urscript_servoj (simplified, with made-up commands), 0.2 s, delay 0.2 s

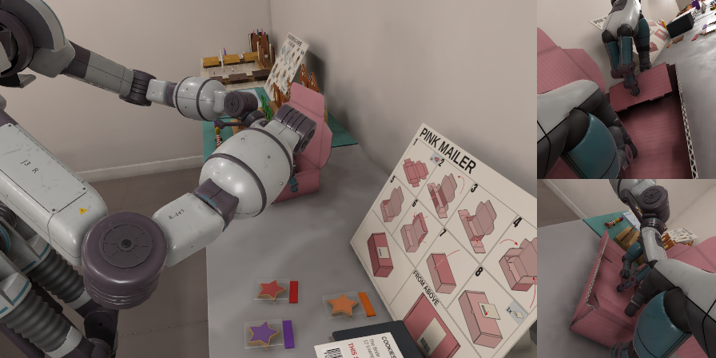R joints 65 35 -54 97 85 -60 -54, 682 -4 60, 19 19 -96, -6 98 19, 26, tips 21 26 153, 22 89 154, 9 54 93. L joints 55 51 -53 104 76 -35 -19, 678 124 19, 16 -28 -95, -56 76 -32, 0, tips 30 -54 100, 28 -50 149, 9 -54 93. Torso joints 514. Base. Camera 518 -1003 571, 10 89 -45, 99 -15 -9
right: servoj([1.1270, 0.6142, -0.9445, 1.6935, 1.4907, -1.0423, -0.9468])
right: rq_move(200)
right: set_thumb([0.021, 0.026, 0.153])
right: set_index([0.022, 0.089, 0.154])
right: set_middle([0.009, 0.054, 0.093])
left: servoj([0.9518, 0.8900, -0.9321, 1.8212, 1.3302, -0.6118, -0.3396])
left: rq_move(255)
left: set_thumb([0.030, -0.054, 0.100])
left: set_index([0.028, -0.050, 0.149])
left: set_middle([0.009, -0.054, 0.093])
set_torso([0.514])
set_base([0.000, 0.000, 0.0000])

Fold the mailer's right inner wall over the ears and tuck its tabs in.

right: servoj([1.1580, 0.5997, -0.9773, 1.6690, 1.4524, -1.0826, -0.9504])
right: rq_move(203)
right: set_index([0.022, 0.086, 0.154])
left: servoj([0.9471, 0.8774, -0.9404, 1.7981, 1.3243, -0.6034, -0.3586])
left: set_thumb([0.030, -0.055, 0.100])
left: set_index([0.025, -0.056, 0.151])
set_torso([0.512])
